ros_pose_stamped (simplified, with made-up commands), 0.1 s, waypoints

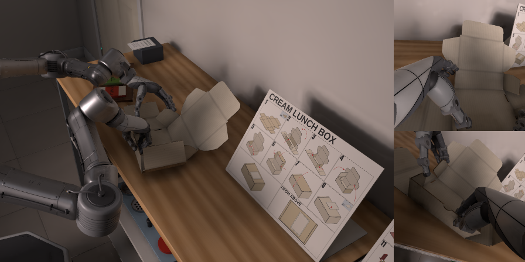R 581 -59 60, -2 1 -100, 100 7 -2, 0, tips 17 44 134, 24 57 136, 6 57 135, -12 55 131. L 681 80 84, 1 -68 -73, -97 -19 16, 104, tips 8 16 129, 26 -121 131, 6 -120 132, -11 -120 128. Base. Camera 418 -1110 920, 26 75 -60, 94 -33 0
right_pose: {position: {x: 0.5805, y: -0.0592, z: 0.0600}, orientation: {x: -0.681, y: -0.733, z: 0.004, w: 0.009}}
right_gripper: {position: 0.0000}
right_thumb: {thumb_x: 0.0174, thumb_y: 0.0437, thumb_z: 0.1338}
right_index: {index_x: 0.0242, index_y: 0.0572, index_z: 0.1355}
right_middle: {middle_x: 0.0064, middle_y: 0.0567, middle_z: 0.1346}
right_ring: {ring_x: -0.0115, ring_y: 0.0547, ring_z: 0.1310}
left_pose: {position: {x: 0.6810, y: 0.0804, z: 0.0841}, orientation: {x: 0.735, y: -0.570, z: 0.229, w: 0.285}}
left_gripper: {position: 0.1037}
left_thumb: {thumb_x: 0.0081, thumb_y: 0.0162, thumb_z: 0.1293}
left_index: {index_x: 0.0259, index_y: -0.1209, index_z: 0.1306}
left_middle: {middle_x: 0.0065, middle_y: -0.1196, middle_z: 0.1317}
left_ring: {ring_x: -0.0110, ring_y: -0.1197, ring_z: 0.1278}
base: {forward: 0.0000, left: 0.0000, turn_left: 0.000}

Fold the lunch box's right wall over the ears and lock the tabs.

right_pose: {position: {x: 0.5809, y: -0.0592, z: 0.0577}, orientation: {x: -0.680, y: -0.733, z: 0.003, w: 0.008}}
right_thumb: {thumb_x: 0.0154, thumb_y: 0.0747, thumb_z: 0.1188}
right_index: {index_x: 0.0210, index_y: 0.0384, index_z: 0.1265}
right_middle: {middle_x: 0.0059, middle_y: 0.0516, middle_z: 0.1323}
right_ring: {ring_x: -0.0113, ring_y: 0.0494, ring_z: 0.1285}
left_pose: {position: {x: 0.6651, y: 0.0806, z: 0.0891}, orientation: {x: 0.737, y: -0.569, z: 0.228, w: 0.285}}
left_thumb: {thumb_x: 0.0078, thumb_y: 0.0167, thumb_z: 0.1288}
left_index: {index_x: 0.0248, index_y: -0.1191, index_z: 0.1313}
left_middle: {middle_x: 0.0065, middle_y: -0.1197, middle_z: 0.1315}
left_ring: {ring_x: -0.0110, ring_y: -0.1197, ring_z: 0.1279}
base: {forward: 0.0000, left: -0.0007, turn_left: 0.001}
